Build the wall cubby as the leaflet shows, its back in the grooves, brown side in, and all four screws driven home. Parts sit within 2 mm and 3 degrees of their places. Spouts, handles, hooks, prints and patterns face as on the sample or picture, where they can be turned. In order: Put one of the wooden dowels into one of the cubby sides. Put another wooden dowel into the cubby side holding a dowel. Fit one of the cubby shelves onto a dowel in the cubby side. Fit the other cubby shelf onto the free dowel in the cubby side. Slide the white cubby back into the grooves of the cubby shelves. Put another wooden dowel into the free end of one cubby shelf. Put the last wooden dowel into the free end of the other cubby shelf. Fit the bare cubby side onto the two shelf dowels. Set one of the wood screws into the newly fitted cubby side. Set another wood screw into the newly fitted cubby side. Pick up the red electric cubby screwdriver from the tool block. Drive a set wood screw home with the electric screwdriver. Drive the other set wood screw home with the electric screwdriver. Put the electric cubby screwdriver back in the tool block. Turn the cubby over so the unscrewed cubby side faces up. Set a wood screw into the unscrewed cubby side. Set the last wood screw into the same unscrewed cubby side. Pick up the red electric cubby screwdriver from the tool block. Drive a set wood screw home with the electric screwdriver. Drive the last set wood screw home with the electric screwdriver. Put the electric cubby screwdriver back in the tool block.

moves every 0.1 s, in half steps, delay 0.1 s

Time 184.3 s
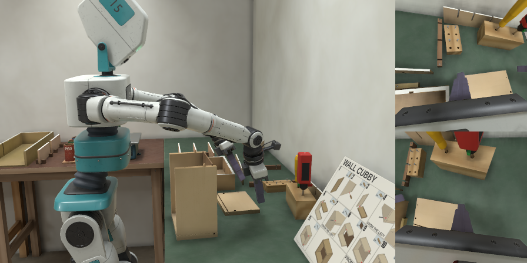C511 R556634583518594530515528405000e485545524 L547633642546587482514472405000e475562716

R500508500 L499508498
R500518500 L501518497
R502528499 L501528497501498502500
R502532499 L501532497
R500530500 L501532497
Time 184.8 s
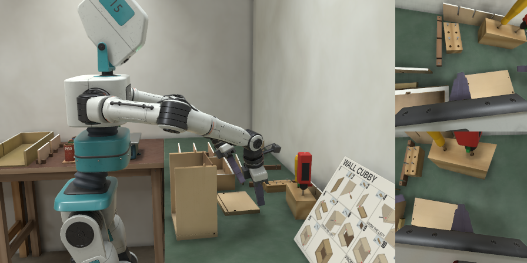C511 R556637583518594530515528405000e485547524 L547636641546587482515472405000e475563715

R500526500 L500528496
R500522500 L501522497
R501518502 L501516497
R499512503 L499512498
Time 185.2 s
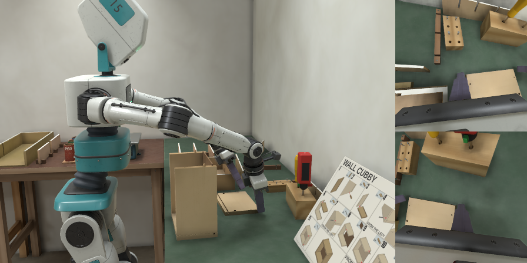C511 R556643582518594530515528405000e486550526 L547643640545587482515473405000e475567713

R500506500 L500506500
R500502500 L500502500
hold
hold
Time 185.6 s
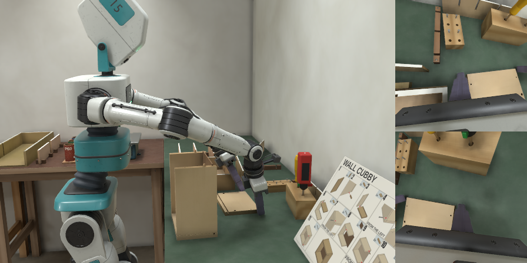C511 R556645583518594530515528405000e486551526 L547645640546587483515473405000e475568713

hold
R499500503 L502500496
R500500507 L502500492
R499500510 L501500490
R499500510 L501500490
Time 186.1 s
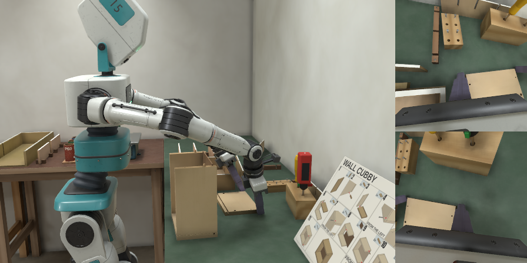C511 R556645584518594530515528405000e486551527 L547645639546587482515473405000e475568712

R498500508 L502500492
R499500506 L501500494
L501500494498500501500
hold
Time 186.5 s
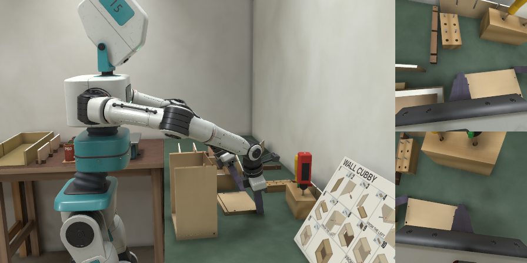C511 R556645585518594530515527405000e487551527 L547645638546587483516473405000e476568710

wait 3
R500498504 L501498494
R504494507 L506494494499500498500
R507488507 L508488495
R511482510502500499500 L514482496
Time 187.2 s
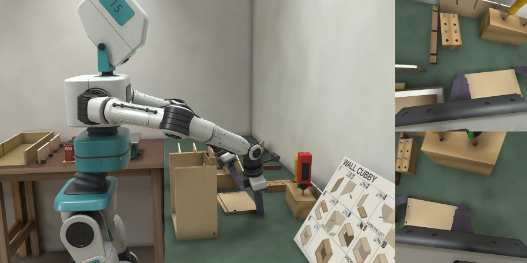C511 R556645585518594529515527405000e487551528 L548645638545588483516473405000e476568710

R515478509503500498500 L517478497498500497500
R518474510502500496500 L519472497500500496500
R520468509502500496500 L521468496500500496500
R520464509502502496500e504480507 L521464496498500494500e506478498
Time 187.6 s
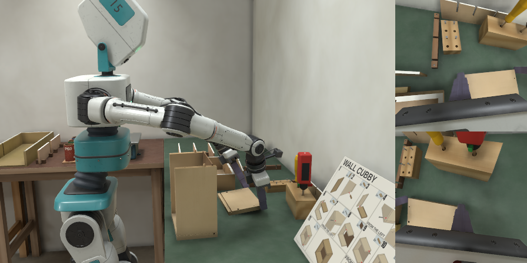C511 R560641585520593530515527405000e487549529 L551640639547587484516474405000e477566710

R518462510502502496500 L519460497
R515460509502500496500 L517460497500500496500
R510460508504500495500 L511460495498500494500
R504462507504502495500 L506462494498500494500
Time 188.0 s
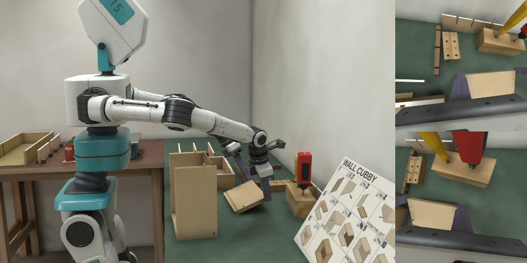C511 R564633586523593529515526405000e488545529 L555633639549586485516474405000e478561709

R500464507504502495500 L501462494498498494500
R492468505502500496500 L493466493
R486470504502500496500 L486470490498500494500
R479472504504502495500 L480470491498500494500
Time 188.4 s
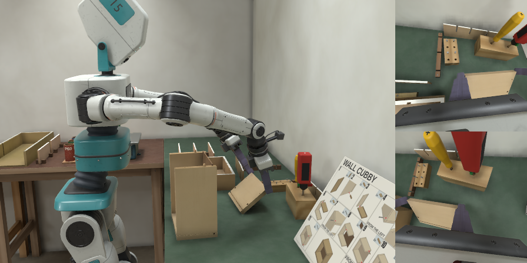C511 R564627586526592530515527405000e486541526 L555626639552584486517474405000e478559711

R473474503504502495500 L473474491498500494500
R466480503502500496500 L469478489
R462484500502500496500 L464482487500500496500
R460488500502500496500 L462486489498500494500
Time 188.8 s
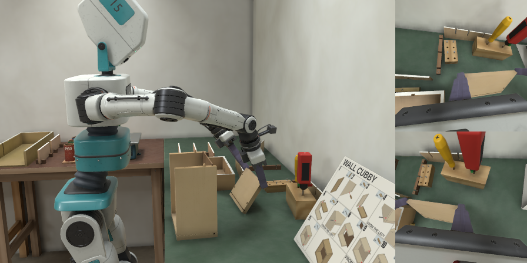C511 R558621585530590530515527405000e482537520 L550620638556582487516473405000e477557714

R460492500503500498500 L462490489
R462498500503500498500 L465496489499500498500
R467502500502500499500 L469500489499500498500e499498503
R469504500e487490487 L472502489e499498503
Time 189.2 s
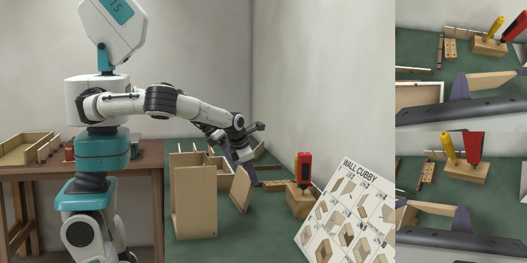C511 R551618584534589531515527405000e477535513 L542618637559580488516473405000e476557716

R473506503501500502500 L475504490499500498500e499500503
R481508503 L482504490e500502500
R486508504 L487506491498502501500
R492508505500500500500
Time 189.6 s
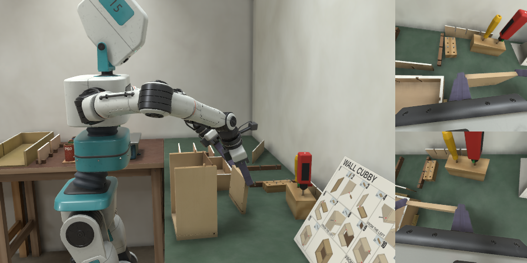C511 R546617583535589531515527405000e474533511 L537617636561579488516473405000e476557716

hold
hold
hold
R496508505 L497506492
R493508504 L496506493
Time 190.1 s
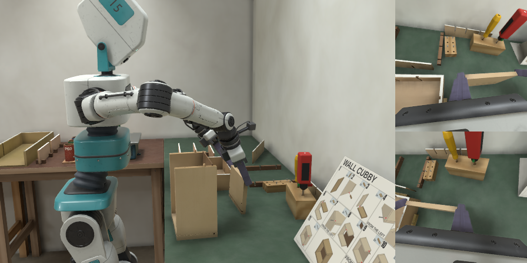C511 R545617583536588530515527405000e474533510 L536617636561579488516473405000e476557717

R490508504 L491506494
R489510502 L491508494
R492510498 L492508498
R494508494 L492506503
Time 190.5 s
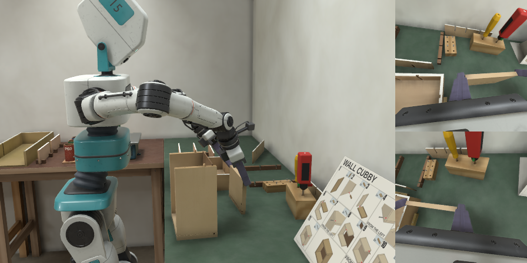C511 R544617583536588530515527405000e473533509 L535617636561579488516473405000e476557717

R495502489 L494502509
R500488481 L496490517
R501472478 L495474522
R503460479501500502500 L495462522
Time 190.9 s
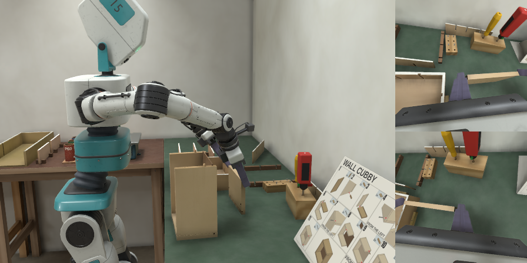C511 R543617580535589531515527405000e471533507 L534617638560579487516472405000e474557719

R503452482504506507500 L498454520
R500452488505512511540 L498454515
R498464497507522519500 L499464513
R494476506512530526500 L498478508
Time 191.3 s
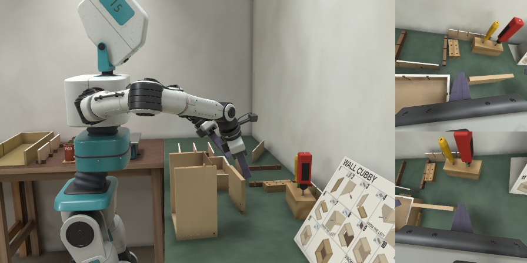C511 R544609577533589532511529405000e468531505 L533609642560579487516472405000e473552724

R493486511513536532500 L500490504
R492494514514540534500e522490524
R492498514515542535500e518490522
R491496513514542536500
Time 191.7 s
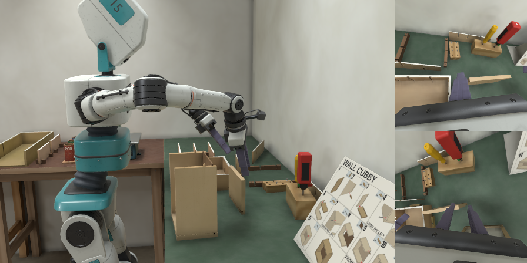C511 R542604579520592533477537410040e472529509 L533604643560579487516472405000e472551725

R492496514514542536500
R494498516514542534500
R495498515514542534500
R496498517514544536500
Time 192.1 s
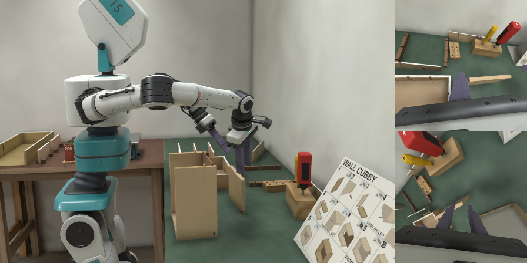C511 R541603581508592538444535425040e475528513 L533605643560579487516472405000e472551725

R495502522513542535500
R495504527511542533500
R497510533513540532500
R500516538512538530500
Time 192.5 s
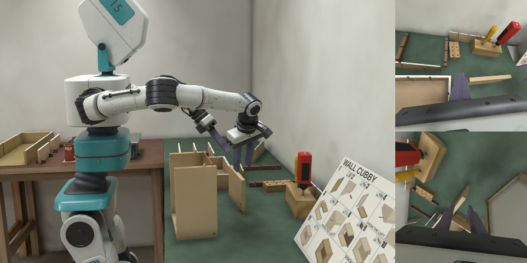C511 R539603586496588547413520455040e479530517 L533605643560579487516472405000e472551725

R501520539510532527500
R500522538508524521500
R501518528506518513500
R501512516503510508500
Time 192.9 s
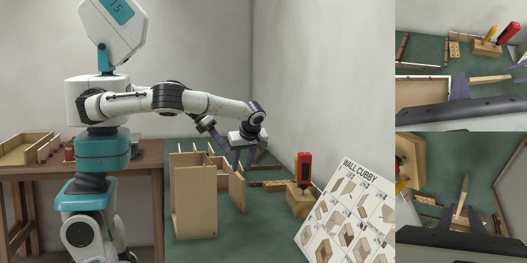C511 R539607594491583554403505477040e482534521 L533605643560579487516472405000e472551725

R498506508
R499502503500502500500
hold
hold
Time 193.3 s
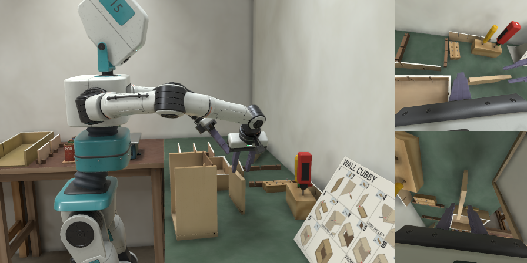C511 R539609597491582557401500484040e483535522 L533605643560579487516472405000e472551725

R499510503
R498522508
R497532514
R497538521
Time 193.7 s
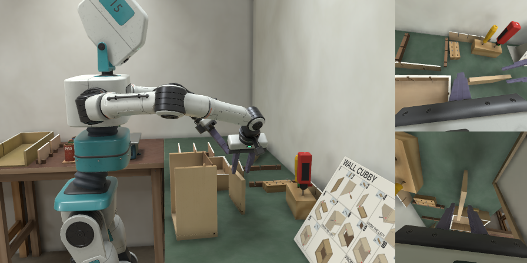C511 R539611598491582557401500484040e483536522 L533605643560579487516472405000e472551725

R496542524
R497542528
R495544529
R497544528
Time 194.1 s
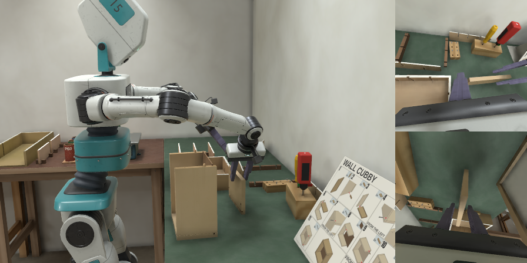C511 R538619602491582557401500484040e486540525 L533605643560579487516472405000e472551725

R497538525
R496534524500500500460
R497526518
R499516513
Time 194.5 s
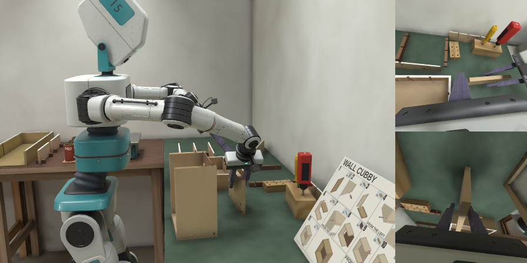C511 R537629609491582557401500484040e488545529 L533605643560579487516472405000e472551725

R499506506
R499504503
hold
hold
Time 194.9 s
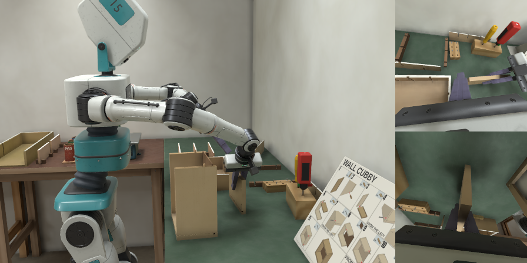C511 R537631611491582557401500484015e488546530 L533604643560579487516472405000e472551725

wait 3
R500492500 L501474502
R500478500 L501448502e501468502
R501454497 L500428500e503456501
R500434493 L499416498
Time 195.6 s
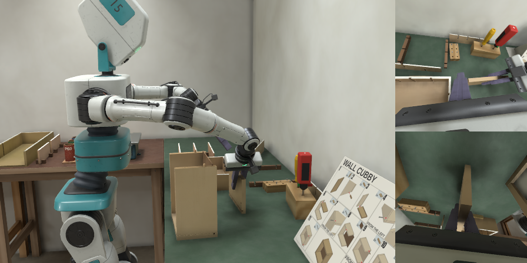C511 R537629611491582556401500484015e488544530 L533599644560579487516472405000e472547725

R500416488e487448482 L499406498
R500402486 L500402500
R499390487 L500414500
R498384489 L500430500
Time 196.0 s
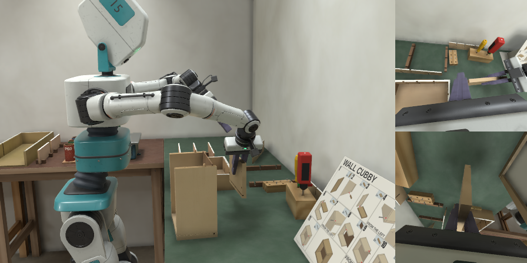C511 R537612608491582556401500485015e486534527 L533579644560579487516472405000e473537724

R498382494 L500452500
R500382496 L500470500
R502384499 L500486500
R501386502 L500496500
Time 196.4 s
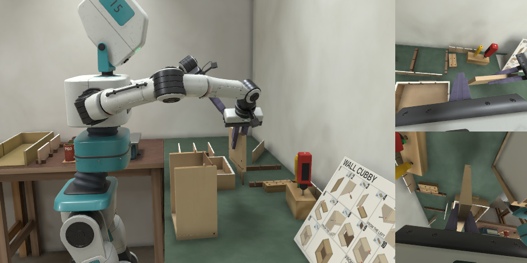C511 R537586606491582556401500484015e482523525 L533567644560579487516472405000e473532723

R500388507
R500394514
R500410514
R500428514
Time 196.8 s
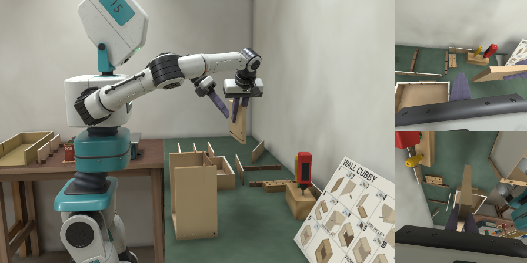C511 R537564607491582556401500484015e481514529 L533567643560579487516472405000e473532722

R500452512
R501470509
R500486504
hold
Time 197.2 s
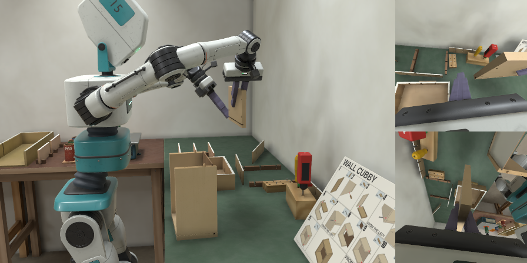C511 R537551610491582556401500484015e481510533 L533567643560579487516472405000e473532722

R500498500
hold
B500500499
B499500492
B497500479
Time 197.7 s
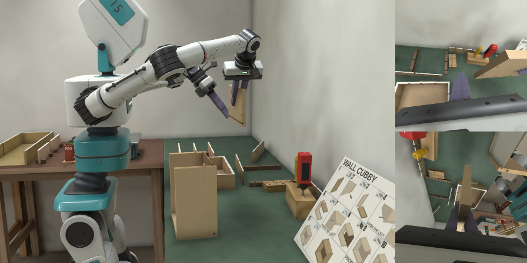C511 R537550610491582557401500485015e481510533 L533567643560579487515472405000e473532722

B495500465
R498498494502500499500 L500500496 B494500452
L500500496 B493500441
B492501434
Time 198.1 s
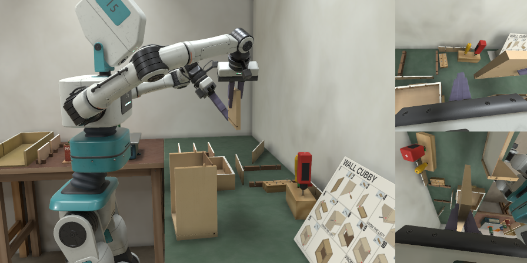C511 R533550597497582557400500494015e470510525 L533567630558579481506472404000e480532715

B491501430
L498498501 B491501429
R497498499 B491500431
B492500437
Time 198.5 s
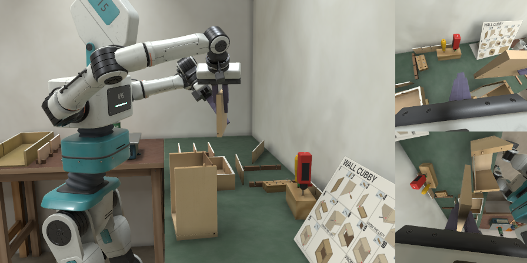C511 R519550566511582557402500518015e444510513 L527567598552579468483473405000e495532695

B493500446
R502498503 B495501457
B496501471
R502500503 L502500503 B498500485
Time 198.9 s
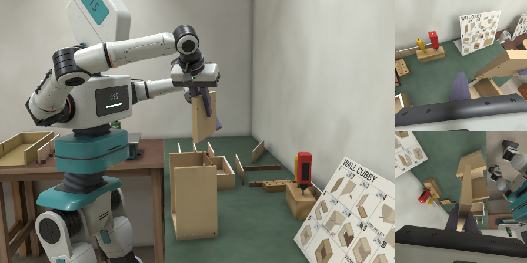C511 R507550548519582554406500533015e422510507 L519567579547579460469473409000e503532678

R502500503 L500500504e499494506
hold
hold
hold
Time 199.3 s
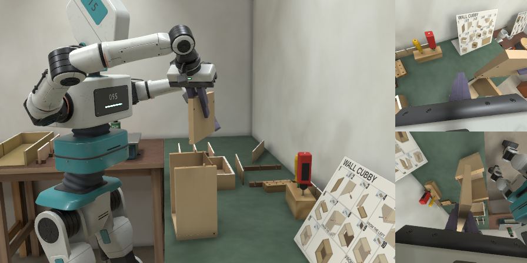C511 R506550547520582554406500534015e419510507 L518567577546579460468473409000e503531676

hold
L496500512500514500540
L492502524499530498500
R498502501500504488500 L491502534496542498500
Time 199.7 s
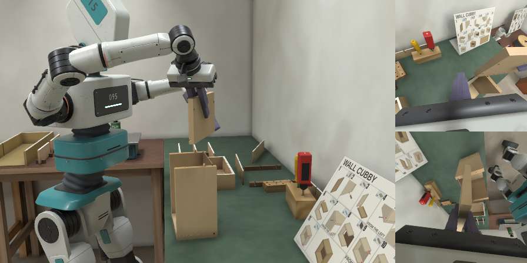C511 R506550547520582554406500534015e419510507 L517567579543579456461473412000e503531678

R497506502499508477500 L486504537495550496500
R493510500497512466500 L482504535494552494500
R491512501497512457500 L480506536493554493500
R490516504492508450500 L478510536491554489500
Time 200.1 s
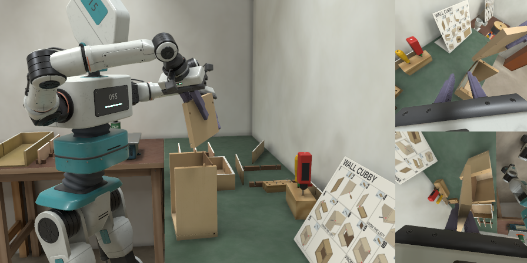C511 R505552547540577551411519541015e408511499 L514568587526575440431471434040e501538697

R490518506489504445500 L475512535490552485500
R488520510486498445500 L472512534491550482500
R487520513485494446500 L470514535490548480500
R487520517481490448500 L466518540492548477500
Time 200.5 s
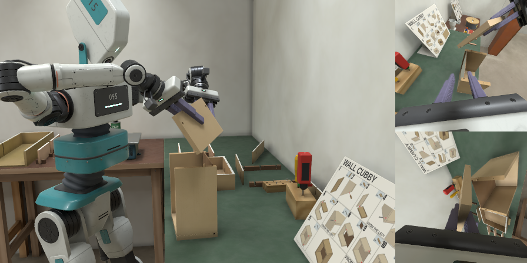C511 R503557548569558544428557539015e388518490 L508571595509568428408477467040e493546713

R487520520482486450500 L466522543494546475500
R486520523482482450500 L466522540495540477500
R487524525481478451500 L470522535496532479500
R486530530482476452500 L477518527499524484500
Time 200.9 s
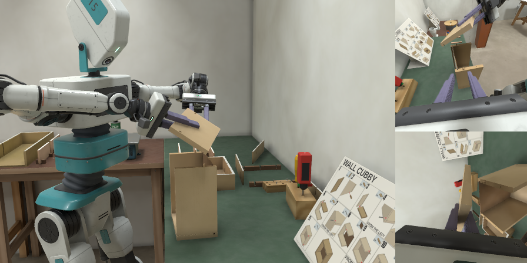C511 R500561552581537545449582525015e379526487 L502574603498564424400492496040e484549725

R485536533484474453500 L486512519501516490500
R486544535486472455500 L491506508
R486552537489472460500e538528497 L497502502500502500500
R486554535491476468500e539544499
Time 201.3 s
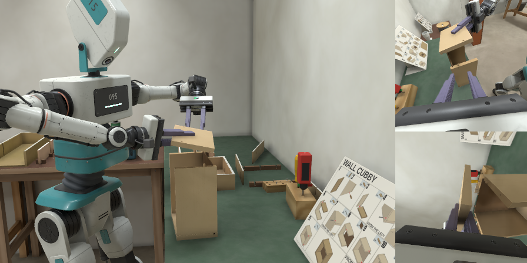C511 R496571560579511561482598505015e381534486 L498577607494564424400500509040e481549729

R489550528494480475500
R495536518497488483500 L500500500
R498522511499494491500
hold
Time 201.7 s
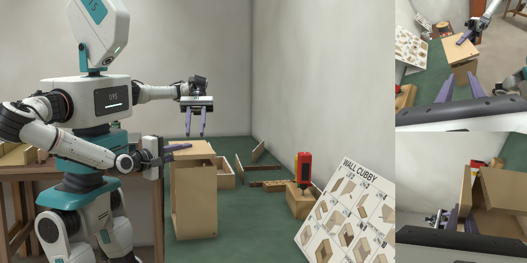C511 R494581565571501570499600500015e389542486 L498577607493564424400500509040e481549729

R498500501499498498500
hold
hold
hold
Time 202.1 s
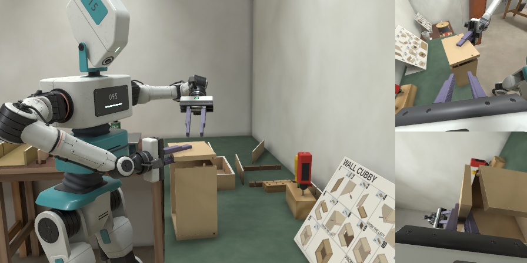C511 R494581566570500571500600499015e390543486 L498577607493564424400500509040e481549729

hold
R503498501
hold
R502498499
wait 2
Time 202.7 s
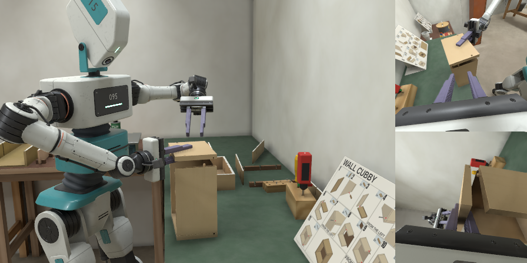C511 R495581566570500571500600500015e391543486 L498577607493564424400500509040e481549729

R500498500
R500500500
R499502498502502499500
R501504497
R501506497500502500500
R501506497
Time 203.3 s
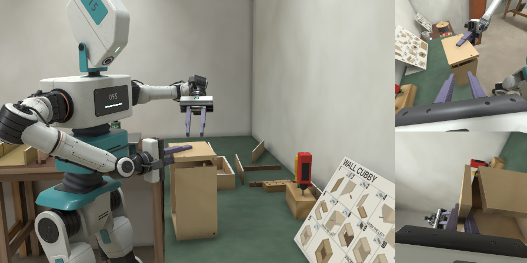C511 R495582565571500570500600500015e390543486 L498577607493564424400500509040e481549729

hold
R500502500
hold
hold
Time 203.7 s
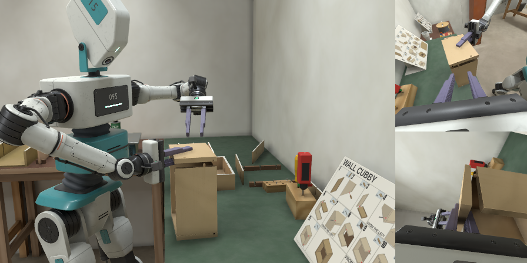C511 R495583565572500570500600500015e390544486 L498577607493564424400500509040e481549729

hold
R500502500
R500504500
R500508500
R500510500
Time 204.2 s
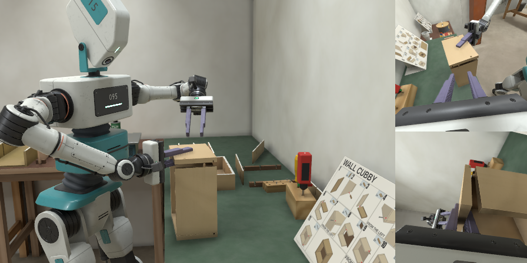C511 R495583565572500570500600500015e391544486 L498577607493564424400500509040e481549729

R500512500
R500510500
R500510500
R500512500
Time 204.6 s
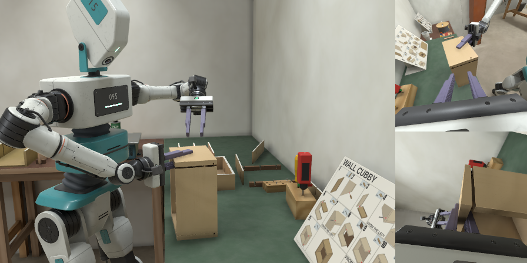C511 R495585565572499570501600500015e392546486 L498577607493564424400500509040e481549729

hold
hold
R500518500497500507500
R497524499498500511500
